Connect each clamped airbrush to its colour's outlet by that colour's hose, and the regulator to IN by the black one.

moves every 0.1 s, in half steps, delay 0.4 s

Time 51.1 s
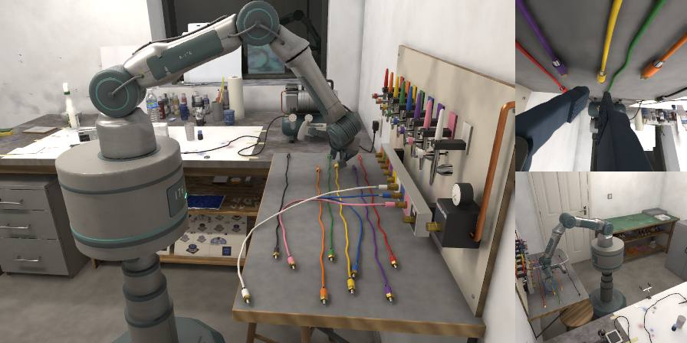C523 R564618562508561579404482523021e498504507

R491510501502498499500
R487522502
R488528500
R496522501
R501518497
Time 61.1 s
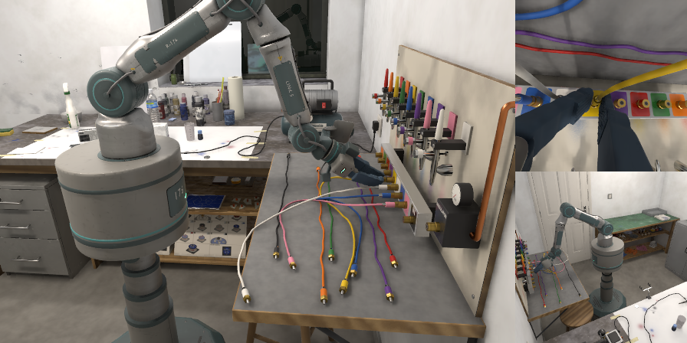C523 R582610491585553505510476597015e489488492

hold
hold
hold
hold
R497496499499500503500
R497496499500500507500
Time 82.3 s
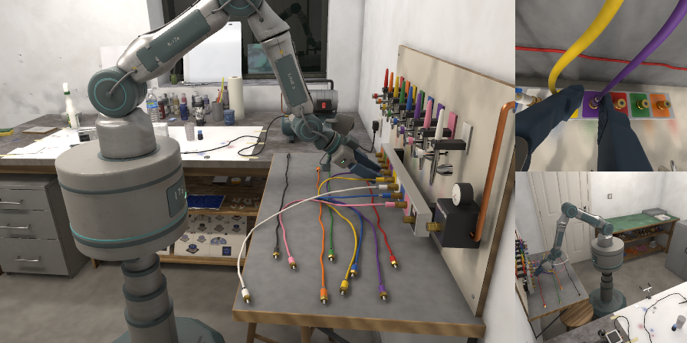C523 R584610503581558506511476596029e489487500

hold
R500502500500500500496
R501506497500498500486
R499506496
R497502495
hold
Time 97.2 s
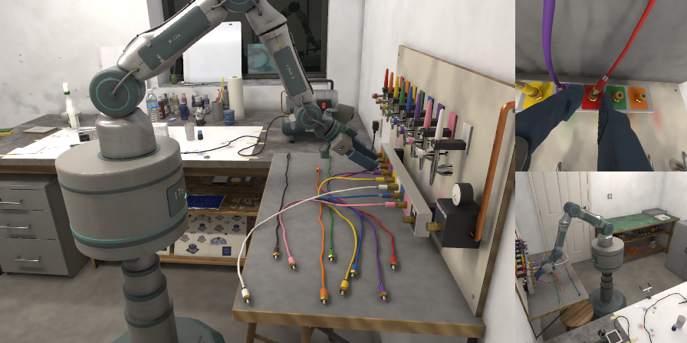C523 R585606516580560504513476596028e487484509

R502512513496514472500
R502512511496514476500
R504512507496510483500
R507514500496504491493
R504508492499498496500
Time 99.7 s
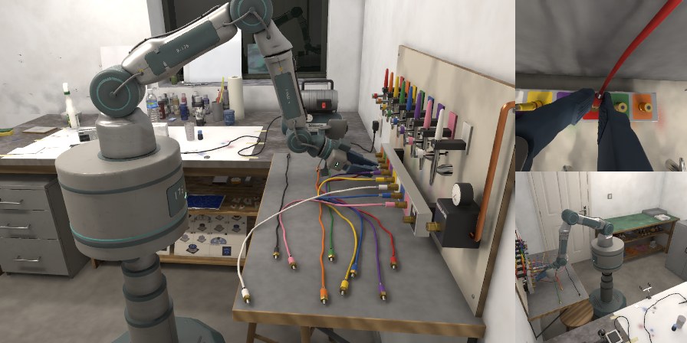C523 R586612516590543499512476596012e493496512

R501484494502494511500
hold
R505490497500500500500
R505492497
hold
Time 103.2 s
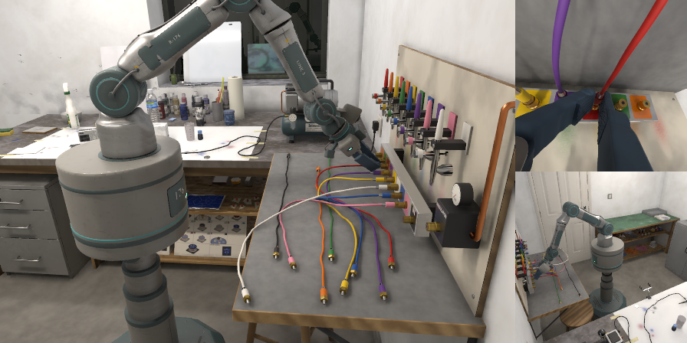C523 R586610515570571510511475596011e487484506

hold
R528496496
R517496496
R506496498
R493498500
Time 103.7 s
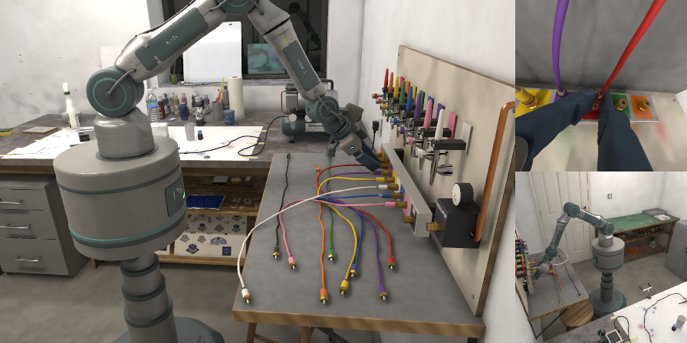C523 R587609515568572510512476596011e488486506

R484498501
R483498499
R483498499
hold
hold
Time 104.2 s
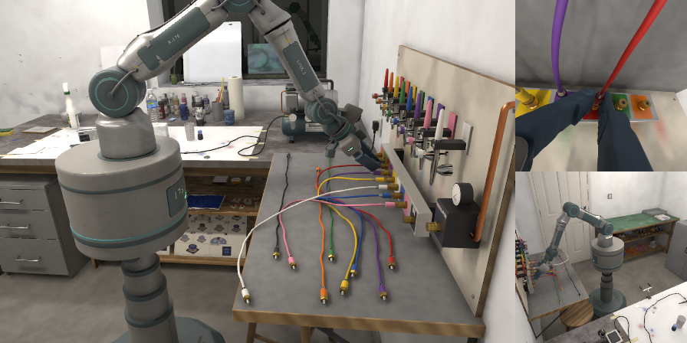C523 R587610515570571510511475596011e487485506

R488498500
R494498499
hold
hold
R497498499500500500517
R499498498
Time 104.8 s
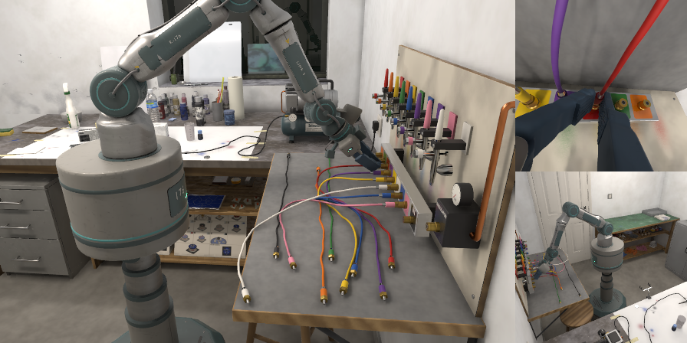C523 R587610515571570510511475596011e487484506

R500494500
R500492500
R499488503
R499486506
hold
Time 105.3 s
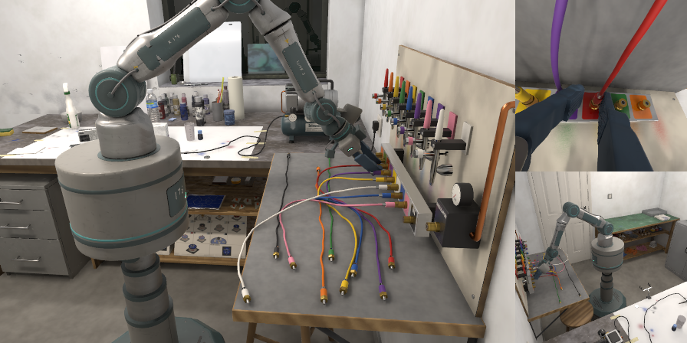C523 R587609515570570510511475596028e487485506

hold
hold
hold
R494496502499502496496
R488496500500504488500
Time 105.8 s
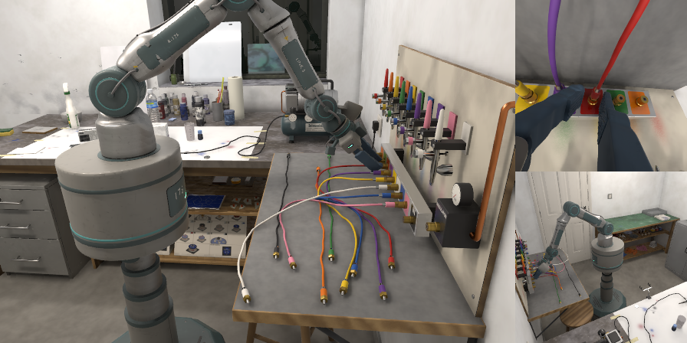C523 R587608516570570510511475596028e486484506

R487496502499504484500
R487498499496504483500
R494506499497504488500
R499512498498502494490
R502510496
R499502496
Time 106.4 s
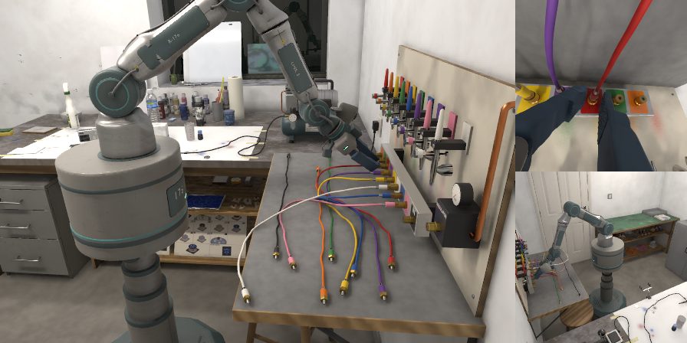C523 R585607516576565508511475596024e486484507

hold
hold
R498498497500500500486
hold
hold
hold
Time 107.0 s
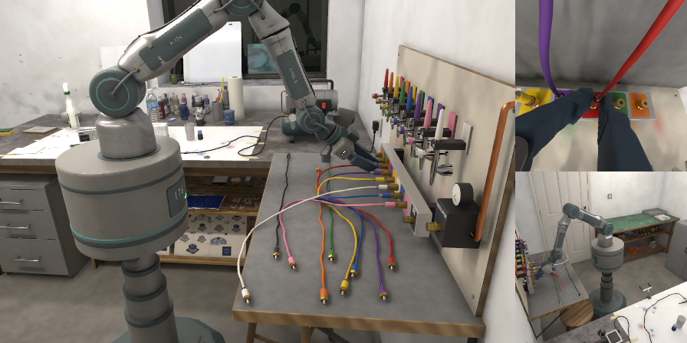C523 R586610516579562506512476596014e488486508

hold
R498498497501500497500
R498498497498500494500
hold
hold
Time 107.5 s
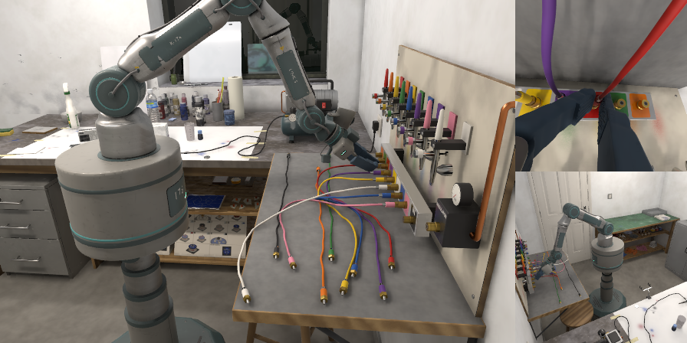C523 R585610516579562506511476596011e488486508

hold
R498498497500498500500
R498498497500496500500
R504496495500496500500
R513496494
R522496493
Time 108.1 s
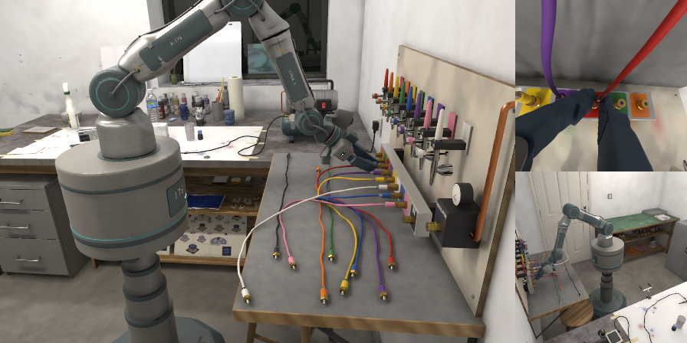C523 R585610516580559506510476597011e489487508

R531496492
R534494494
R534494494
hold
hold
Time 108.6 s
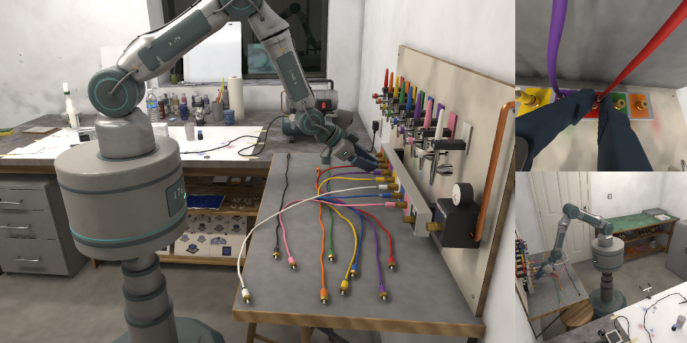C523 R585610515579560508508476597011e489487507

R524494496501500494500
R512494497
R503496498
R494496499
R493496500
hold
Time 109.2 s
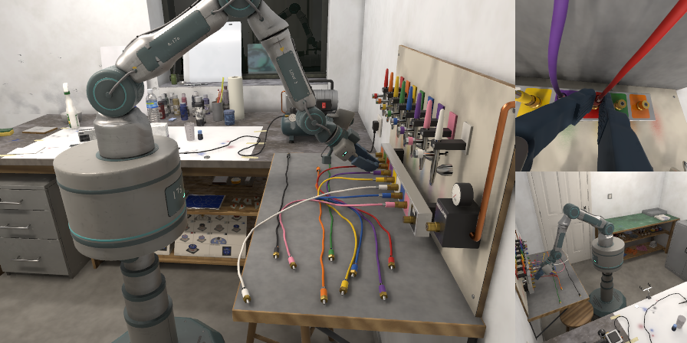C523 R586610515579561508508476597011e489488507

hold
R490496499
R486496500
R484496501
R479496502
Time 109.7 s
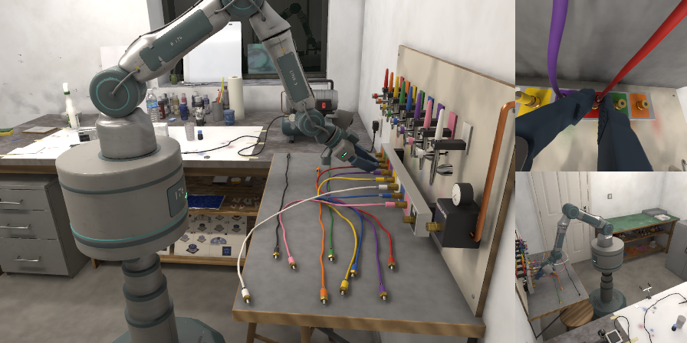C523 R586610515580560508508476597011e489487507

hold
hold
R494494499500500500500
hold
hold
hold
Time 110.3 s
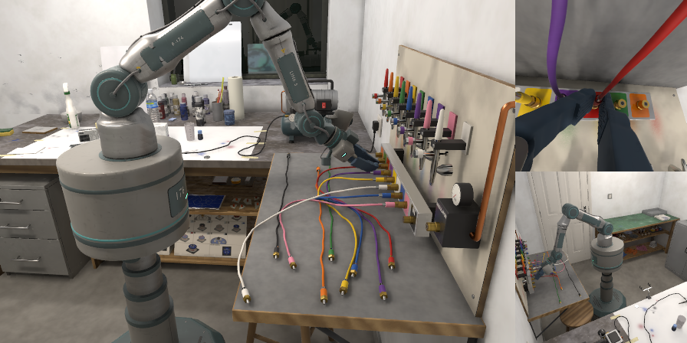C523 R586610515581559508508476597011e489487507

R499498498
hold
hold
hold
hold
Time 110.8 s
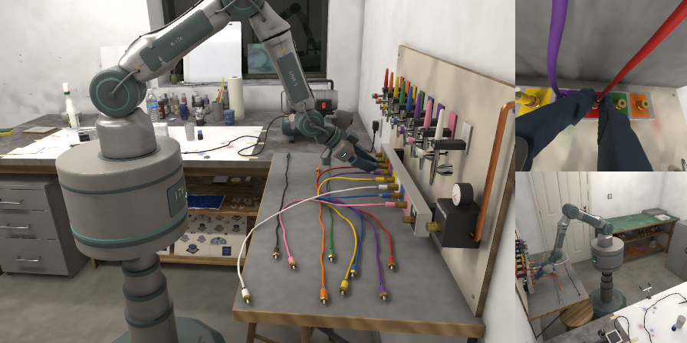C523 R586610515580559508508476597011e489487507

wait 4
R499498498500500500510
hold
hold
hold
R488488500
R466466506
R450446519500498500500
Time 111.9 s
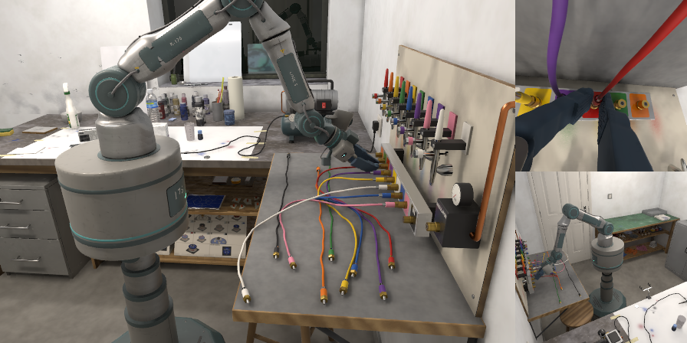C523 R586610515581559508508476597014e489487507

R451434535499492498500
R461438557499480498500
R468452583497462499500
R473470601498450501500
R478490605498444501500
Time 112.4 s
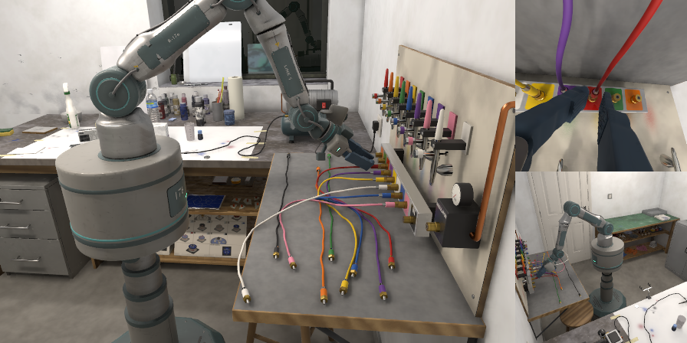C523 R580604517580559509507476597021e485481508

R483500605498442501500
R483506605497442499500
R482506603497442499500
R481506601499442498500
R479508600500442500500
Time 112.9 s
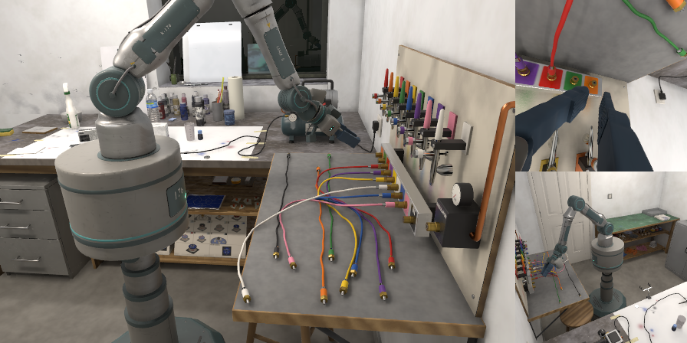C523 R572594538574559533475478594021e478473511

R478516598500442500500
R478526594497442499500
R476540587499442498500
R477550575499448498500
R480560556499458498500
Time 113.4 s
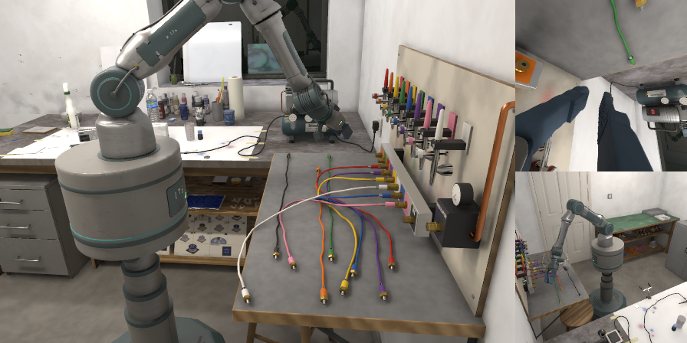C523 R568597565549559564432480571021e482479515

R485560536499470498500
R490556518502482499500
R495540503502492499500
R498520497
hold
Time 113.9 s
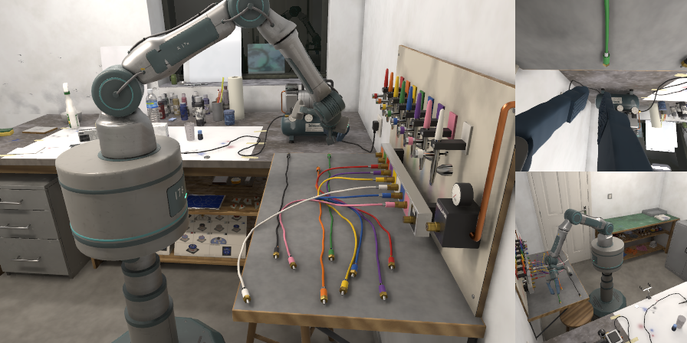C523 R563608586516561578407482533021e492496521

R497496499
hold
hold
R493512497
R491528497
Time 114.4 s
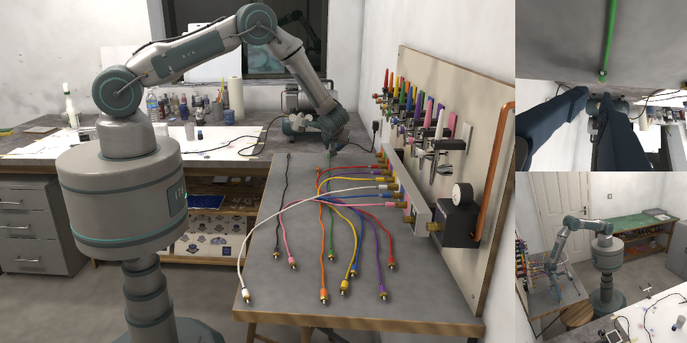C523 R562617588509560579405482525021e496505523

R491534497
R493526497
R494520499
R496516498501500502488
R497510499501500509500
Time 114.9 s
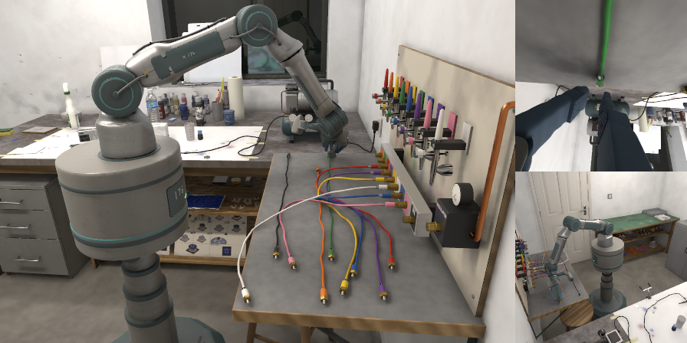C523 R561620588509560579405482525021e496507523

R496508498503500515500
hold
R494508499502500506500
hold
R494508499499500503496
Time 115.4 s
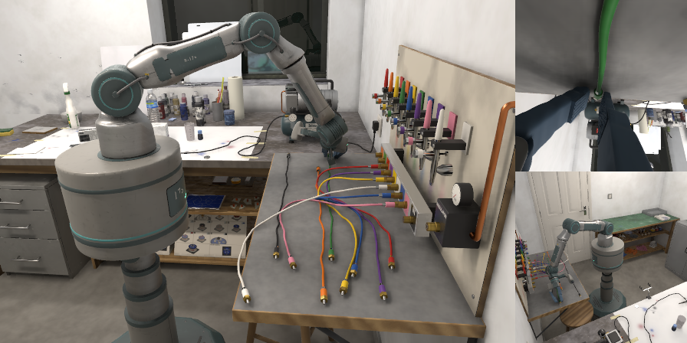C523 R561625588509560580405481525014e498511523

hold
hold
R494476494499504503500
R494440487499512503500
R496396469500528500500
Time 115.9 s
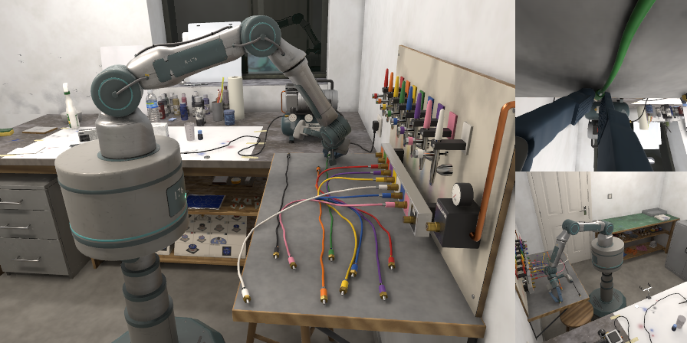C523 R561625588506559580406476524012e499513523

R496378450500544500500
R499382436502554499500
R505402427500556500500
R512434416500558500500
R521462407500558500500
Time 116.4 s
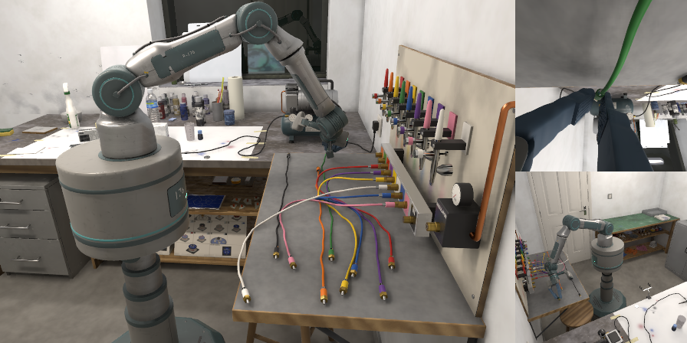C523 R561615585513560579409475534012e494501521

R525494400500558500500
R529512395499560498500
R528522390499560498500
R530526389499560498500
R534538396499560498500
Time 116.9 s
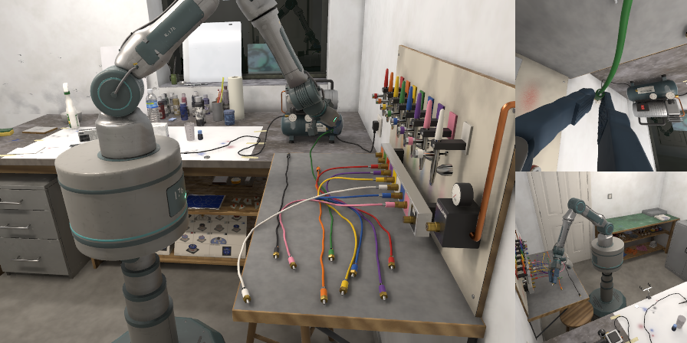C523 R563593566550559563437475574012e479475515

R536552405499558498500
R536556431499544498500
R536550457497530499500
R538530477497516499500
R537510490
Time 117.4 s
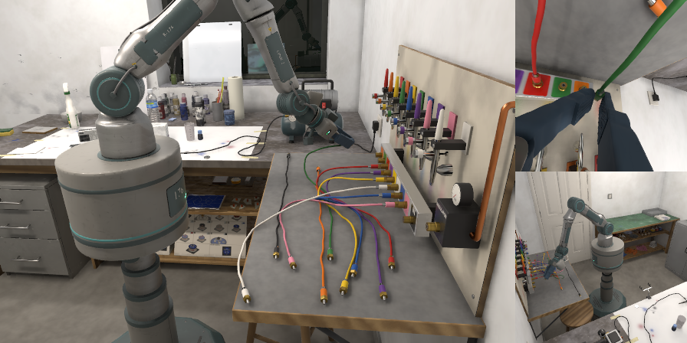C523 R572599538575559529483475595012e480476513

R523498495
R508496497
hold
hold
hold
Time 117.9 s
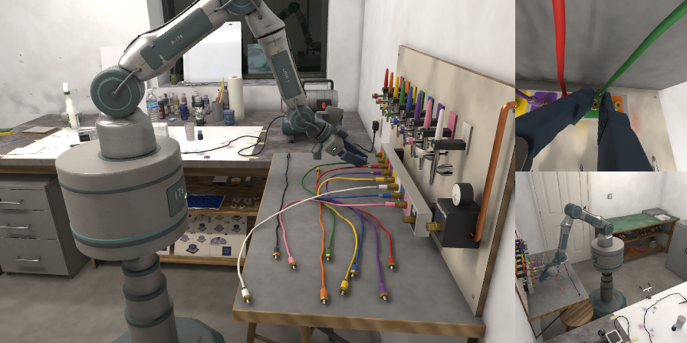C523 R581610527580560509507476597012e487486514

hold
R497498499
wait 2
R501494502
R508486504
R512484504
R513488501
R512494500
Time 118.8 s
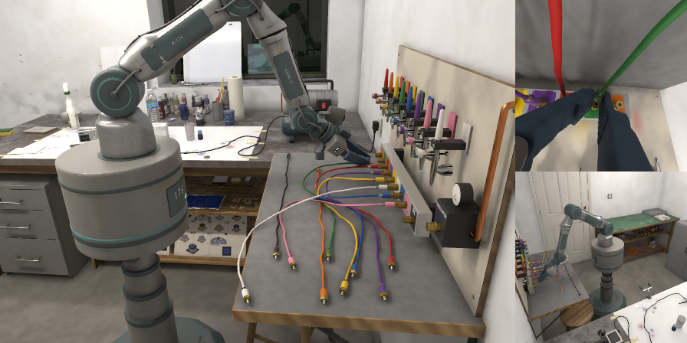C523 R582610527580559509506476597012e488486514

R511498498
R509498496
R509496496
R509496496
R512496497
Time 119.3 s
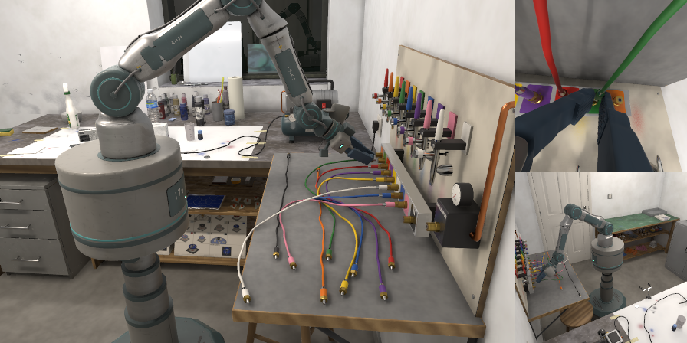C523 R586608528580559509506476597012e487486515

R512496497
hold
hold
R504494499501500497516
R500494500
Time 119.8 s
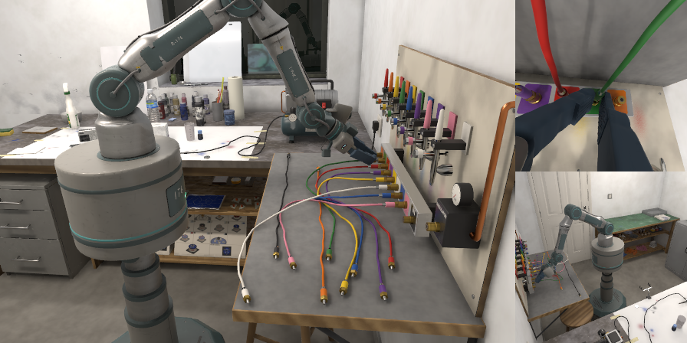C523 R587608528579560509507476597012e488487514

R499494503
hold
R495498503
R496496505
hold
hold
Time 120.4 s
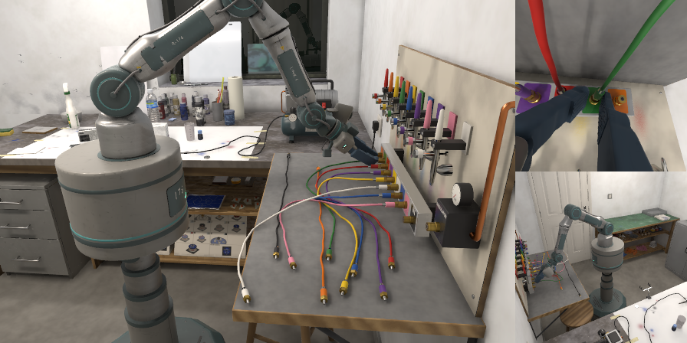C523 R588608528580560509507476597021e488487514

hold
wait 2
R497498499500504493500
R496498501500508486500
R494500502498514479500
R493496500498518475500
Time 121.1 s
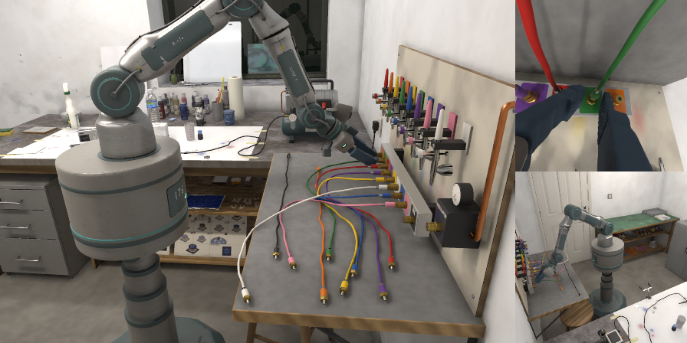C523 R588608529580559509506476597028e488487515

R493498500496518476500
R493498500497514478500
R499506498499510484500
R505512497499504491486
R504508492499492496500
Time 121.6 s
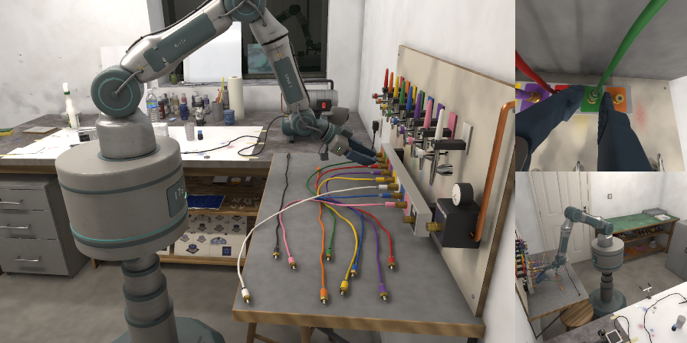C523 R587608529587549502512475596028e490491519

R498502489499480498500
R494498487500484500500
hold
hold
R497496499500500500493
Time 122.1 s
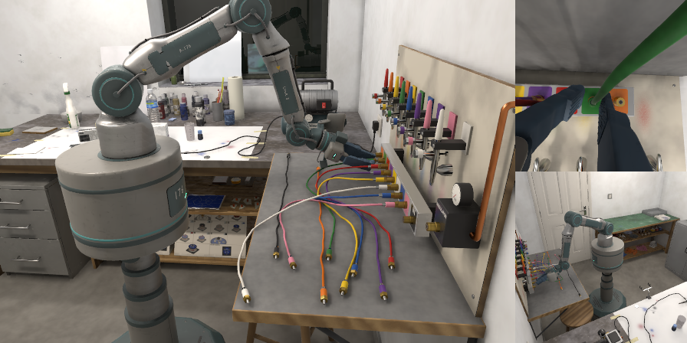C523 R588610529593538496514475596028e492497523

R497496499500500500493
R497496499500500500494
hold
hold
R499496498500498507500
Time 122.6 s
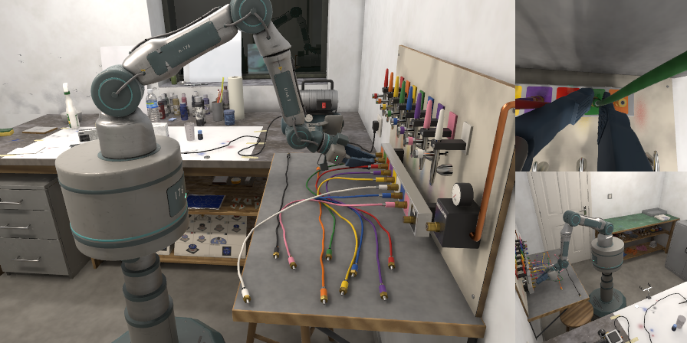C523 R587611528592538503507475597013e493497519

R502494499501498516500
R501494497503498522500
R499494498502498521500
R499494498503496519500
R499496498502498518500
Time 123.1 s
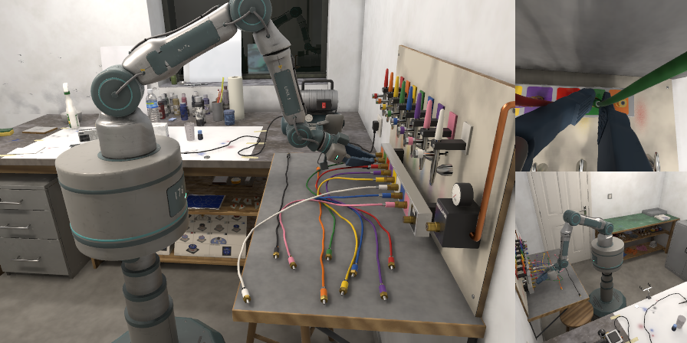C523 R587611528591542503508476597012e493496519

R499496498500498512500
hold
hold
R502498499500502493500
R503500501499504484500
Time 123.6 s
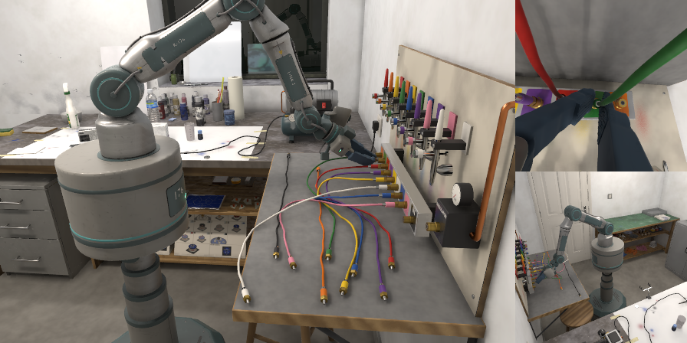C523 R587610528581558506511475596012e489489516

R503502501498506479500
R503502501498504482500
R509500499501502490500
R517498496501500497500
R526498495
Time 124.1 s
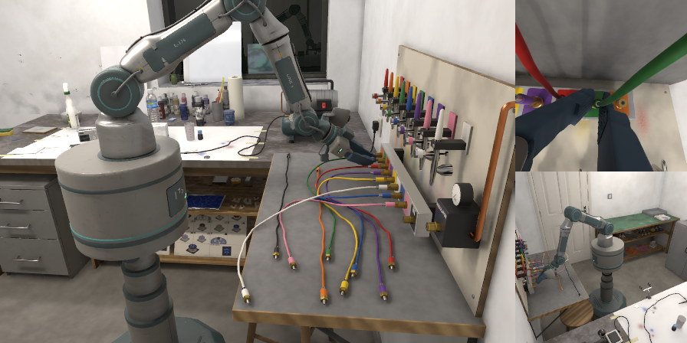C523 R587610528585552504511476596012e490490517

R532496494
R533496495
R528496496
R528496496
hold
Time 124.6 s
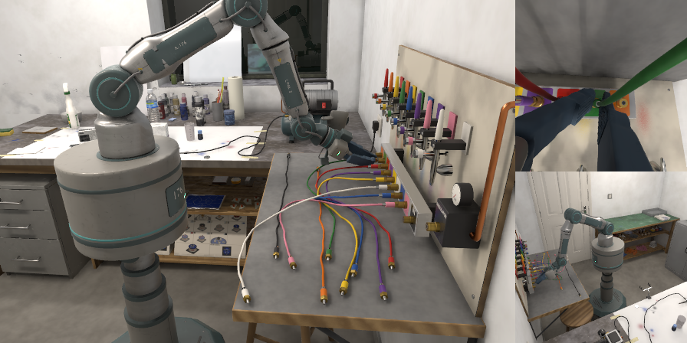C523 R588610528588548502511476596012e491493518

R518496498
R506498498
R496498501
R487498502
R486498500
R486498500
